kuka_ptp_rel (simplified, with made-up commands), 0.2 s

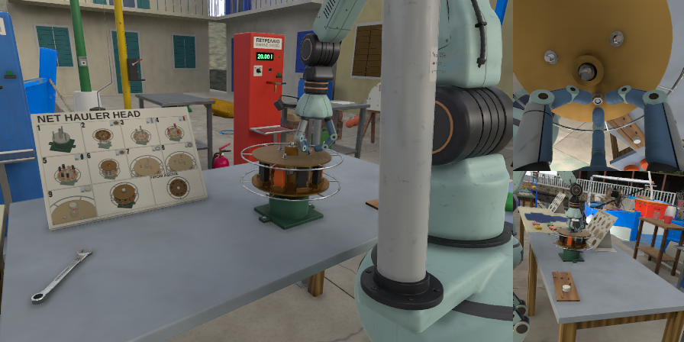R joints 10 6 126 4 39 61, 349 -58 185, 2 2 -100, 27 -96 -1, 21, tips 0 -19 132, 16 10 132, -16 9 132. Torso joints 275. Base. Camera -271 539 403, 78 -54 -31, -56 -83 2

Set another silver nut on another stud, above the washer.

PTP_REL {A1 0.03, A2 -0.74, A3 -0.27, A4 -0.07, A5 0.99, A6 0.07}
GRIP(19.6)
SET_thumb({thumb_x 0.0, thumb_y 2.1, thumb_z 0.0})
